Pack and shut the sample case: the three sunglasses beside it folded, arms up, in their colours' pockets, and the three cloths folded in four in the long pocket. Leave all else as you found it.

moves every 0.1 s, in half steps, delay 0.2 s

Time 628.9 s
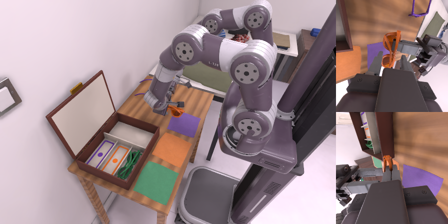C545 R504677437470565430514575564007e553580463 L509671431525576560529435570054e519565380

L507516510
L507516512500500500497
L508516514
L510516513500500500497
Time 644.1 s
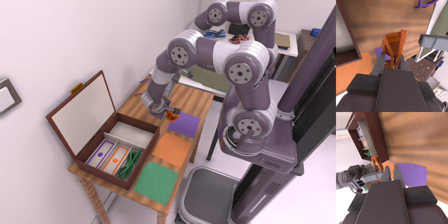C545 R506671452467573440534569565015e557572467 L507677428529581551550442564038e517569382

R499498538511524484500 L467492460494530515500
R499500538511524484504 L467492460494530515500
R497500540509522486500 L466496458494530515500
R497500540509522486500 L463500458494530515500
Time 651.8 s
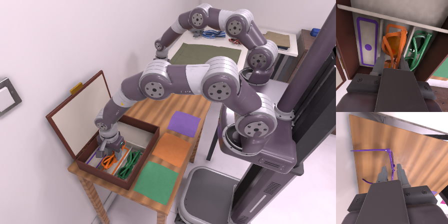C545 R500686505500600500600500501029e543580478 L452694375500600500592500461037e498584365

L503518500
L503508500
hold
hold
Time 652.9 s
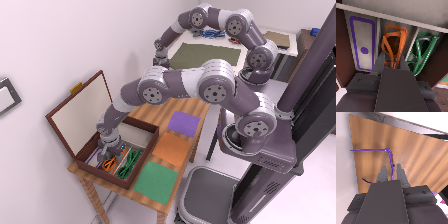C545 R500686505500600500600500501029e543580478 L452700375500600500592501461037e496589365

L502502499
L502502499
L502502499
L502502499
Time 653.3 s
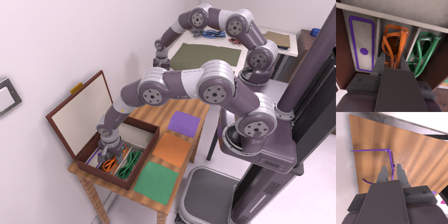C545 R500686505500600500600500501029e543580478 L452700375499600500592501461037e496590365

L502502499
L502502499
L502502499
L502502499
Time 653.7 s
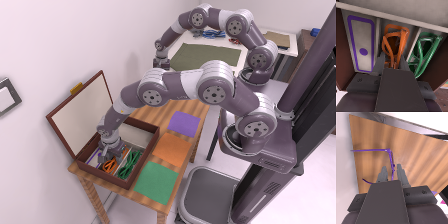C545 R500686505500600500600500501029e543580478 L452701375500600500592501461037e496590365

L503502500
L502498499
hold
hold
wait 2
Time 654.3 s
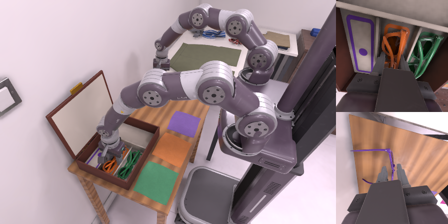C545 R500686505500600500600500501029e543580478 L452702375500600500592500461037e496591365

hold
hold
L503498500500500500504
hold
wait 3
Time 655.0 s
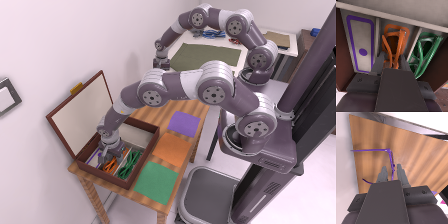C545 R500686505500600500600500501029e543580478 L452702375500600500592500461041e496591365

hold
R502504499 L500490500
R503510500500502500497 L500482500
R503516500 L502472499
R502520503500502500497 L503466500499500498500
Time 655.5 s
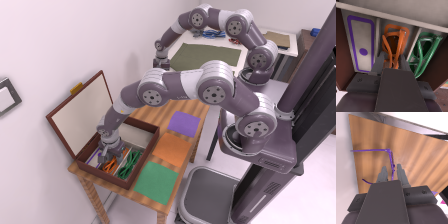C545 R500686505500600500600500501029e543581478 L452701375500600500592501461041e496590365

R502522503501502502500 L502460499
R504524502501502502497 L502462499
R503522500501502502500 L502462499
R503522500500504500500 L504462499
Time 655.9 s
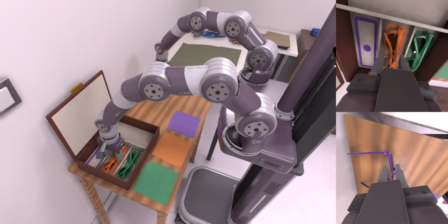C545 R500691506500600500600500499019e542584479 L452694375500600500592500461041e497585365

R501518502 L504468499
R501514502 L506478501
L503488500
hold
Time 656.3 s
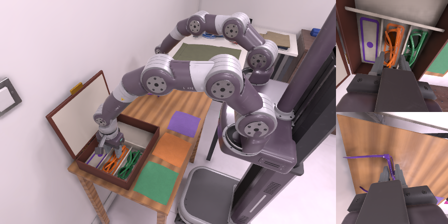C545 R501696506500600500600500497019e541588480 L452687375500600500592500461041e499579365

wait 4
R503498500
hold
hold
hold
R502498499500500500497
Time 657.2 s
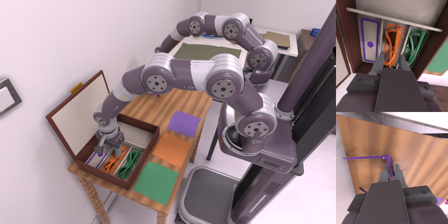C545 R501696507500600500600500497019e541589480 L452686375500600500592500461041e499578365

hold
R502498499500500500497
R502498499500500500497
R502498499500500500497
R502498499500500500497
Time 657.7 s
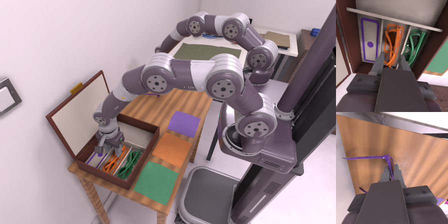C545 R501696507500600500600500497013e541589480 L452686375500600500592500461041e499578365

R502498499500500500497
hold
R502498499500500500497
hold
